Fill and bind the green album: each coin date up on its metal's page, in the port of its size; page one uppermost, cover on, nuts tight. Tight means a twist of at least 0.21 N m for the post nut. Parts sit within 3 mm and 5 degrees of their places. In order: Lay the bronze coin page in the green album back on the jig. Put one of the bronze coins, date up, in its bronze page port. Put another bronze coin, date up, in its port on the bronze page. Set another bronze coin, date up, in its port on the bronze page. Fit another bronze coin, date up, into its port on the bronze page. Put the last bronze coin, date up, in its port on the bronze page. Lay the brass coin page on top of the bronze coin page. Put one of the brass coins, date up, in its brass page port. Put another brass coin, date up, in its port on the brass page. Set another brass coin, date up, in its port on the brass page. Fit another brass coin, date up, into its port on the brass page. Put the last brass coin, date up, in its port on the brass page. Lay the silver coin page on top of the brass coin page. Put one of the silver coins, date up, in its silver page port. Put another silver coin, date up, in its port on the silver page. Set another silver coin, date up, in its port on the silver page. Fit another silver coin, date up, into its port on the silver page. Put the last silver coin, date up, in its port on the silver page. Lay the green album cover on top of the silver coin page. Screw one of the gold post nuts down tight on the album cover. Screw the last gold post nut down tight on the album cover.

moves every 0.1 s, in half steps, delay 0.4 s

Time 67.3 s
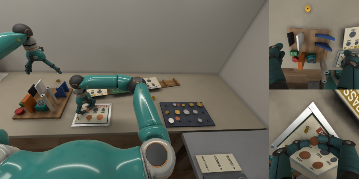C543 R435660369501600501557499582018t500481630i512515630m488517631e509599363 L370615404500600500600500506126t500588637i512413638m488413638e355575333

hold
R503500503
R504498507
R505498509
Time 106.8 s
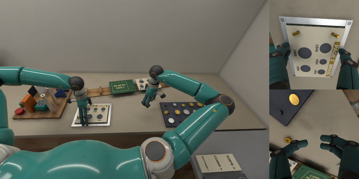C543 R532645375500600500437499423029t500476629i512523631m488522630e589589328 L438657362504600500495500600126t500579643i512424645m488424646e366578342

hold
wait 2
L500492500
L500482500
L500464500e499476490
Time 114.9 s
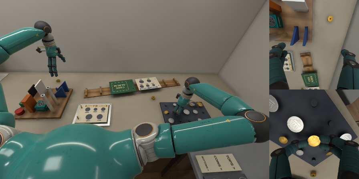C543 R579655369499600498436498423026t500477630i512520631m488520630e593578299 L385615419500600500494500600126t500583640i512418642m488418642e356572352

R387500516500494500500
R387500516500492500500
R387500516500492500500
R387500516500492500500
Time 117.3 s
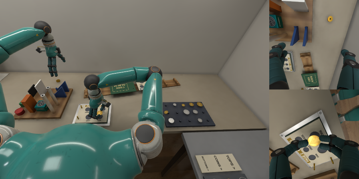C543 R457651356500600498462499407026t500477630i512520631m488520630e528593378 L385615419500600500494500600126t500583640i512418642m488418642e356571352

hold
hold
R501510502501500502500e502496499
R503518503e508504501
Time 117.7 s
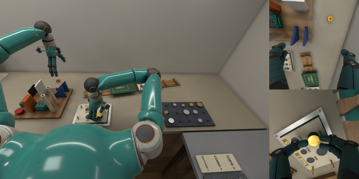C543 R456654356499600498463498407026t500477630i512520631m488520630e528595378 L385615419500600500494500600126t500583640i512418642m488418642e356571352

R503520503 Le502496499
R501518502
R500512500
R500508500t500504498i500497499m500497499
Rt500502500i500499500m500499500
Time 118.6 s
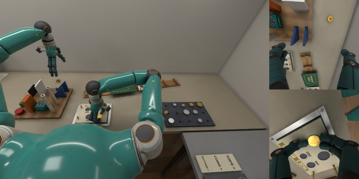C543 R456659356499600499463498407026t500477629i512520631m488520630e529597378 L385615419500600500494500600126t500583640i512418642m488418642e356571352

hold
hold
R500500500t500499500
R499498498i500501500
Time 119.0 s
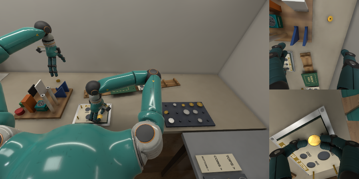C543 R456659357499600499463498407031t500475629i512522631m488523631e529597378 L385615419500600500494500600126t500583640i512418642m488418642e356571352

R498498494
R496500493
R498500494t500501500
R500500500
R504500507m500501500
R505500512
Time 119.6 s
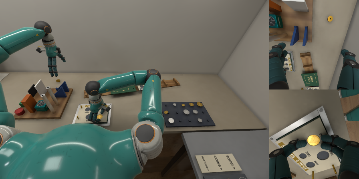C543 R456659356499600499463498407034t500473629i512524631m488524631e528597378 L385615419500600500494500600126t500583640i512418642m488418642e357571352

R504500510
hold
hold
hold
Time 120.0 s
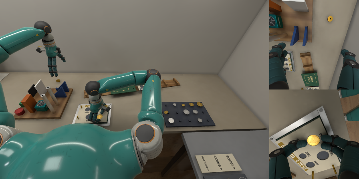C543 R456659356499600499463498407033t500474629i512525631m488524631e528597378 L385615419500600500494500600126t500583640i512418642m488418642e356571352

R501488502t500497500i500503500m500503500
R506476500
R525468505i500503500
R552468508
R580472515
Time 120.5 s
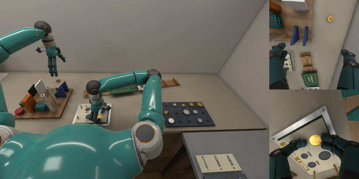C543 R457659357499600499463498407033t500474629i512525631m488525631e529597378 L385615419500600500494500600126t500583640i512418642m488418642e356571352

R598482518
R606490519
R609494519
R609498519499500498500e610486425
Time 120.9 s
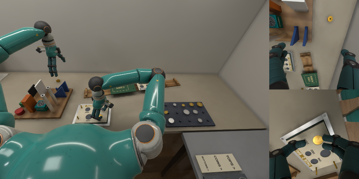C543 R462653358498600499463498407039t500471629i512528631m488527631e535594377 L385615419500600500494500600126t500583640i512418642m488418642e356571352

R611500520
R609500522
R609500519
R609500519
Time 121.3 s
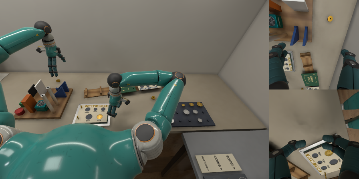C543 R484650362498600499463498407039t500471629i512528631m488528631e560592366 L385615419500600500494500600126t500583640i512418642m488418642e356571352

R609500522
R609500522
R611500520
R609500519
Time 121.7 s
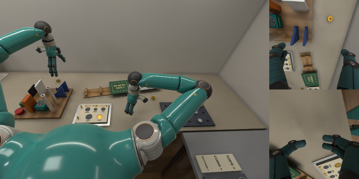C543 R508650366499600498463498407039t500471629i512528631m488528631e580589346 L385615419500600500494500600126t500583640i512418642m488418642e356571352

R609500519
R609500522
R609500522
R609500519
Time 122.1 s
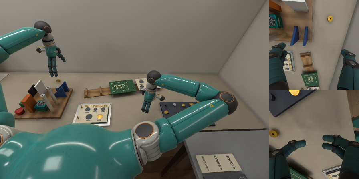C543 R531650371499600498463498407039t500471629i512528631m488528631e590585325 L385615419500600500494500600126t500583640i512418642m488418642e356571352

R609500519e503498473
R611500520
R609500522
R609502519499500498500
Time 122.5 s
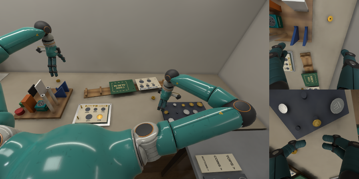C543 R555650375499600498463498407039t500471629i512528631m488528631e593581312 L385615419500600500494500600126t500583640i512418642m488418642e356571352

R608502520
R608500520
R611502520
R605502520
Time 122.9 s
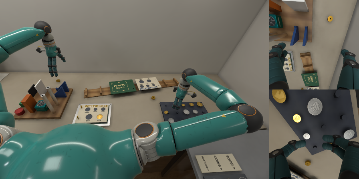C543 R579650379499600498463498407039t500471629i512528631m488528631e593580307 L385615419500600500494500600126t500583640i512418642m488418642e356571352

R598504518
R583504516500500497500
R567508513
R542510509
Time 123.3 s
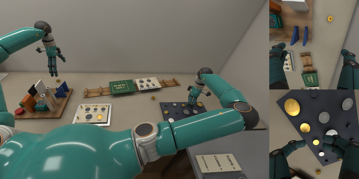C543 R602650383498600498463497407039t500471629i512528631m488528631e593582311 L385615419500600500494500600126t500583640i512418642m488418642e356571352

R521514503
R508508501
R501504502
hold
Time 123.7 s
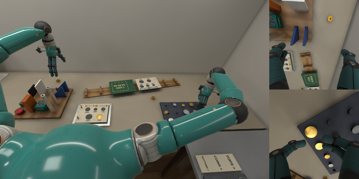C543 R620651387499600498463498407039t500471629i512528631m488528631e593586319 L385615419500600500494500600126t500583640i512418642m488418642e356571352

hold
hold
R500506500
R499516498
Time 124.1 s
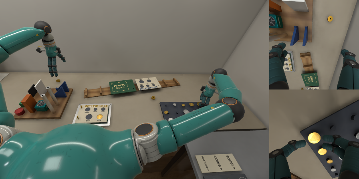C543 R623653387499600498463498407039t500471629i512528631m488528631e592587321 L385615419500600500494500600126t500583640i512418642m488418642e356571352

R497522500
R498520501
R500514500
R503508497t500506500i500496500m500496500
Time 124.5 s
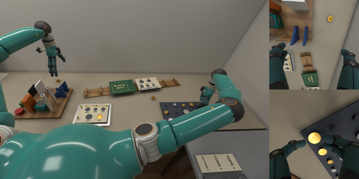C543 R623654387500600498463498407039t500471629i512528631m488528631e592587321 L385615419500600500494500600126t500583640i512418642m488418642e356571352

R502502499t500507500i500489500m500489500
R500500500m500493500
R498500501i500495500m500495500
Rt500500499i500499499m500499499
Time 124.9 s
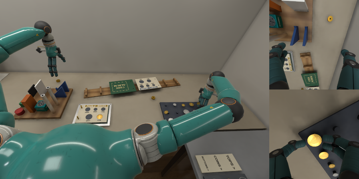C543 R623658387499600498463498407039t500471629i512528631m488527631e592588321 L385615419500600500494500600126t500583640i512418642m488418642e356571352

Rt500502498i500498498m500498498
Rt500503497i500497497m500497497
Ri500497498m500497498
Rt500505498i500496498m500495498
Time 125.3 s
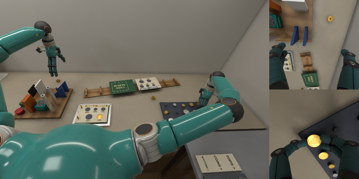C543 R623657387500600498463498407030t500475630i512522632m488522632e593588321 L385615419500600500494500600126t500583640i512418642m488418642e356571352

Ri500496499m500495499
hold
R500498500
R500488500
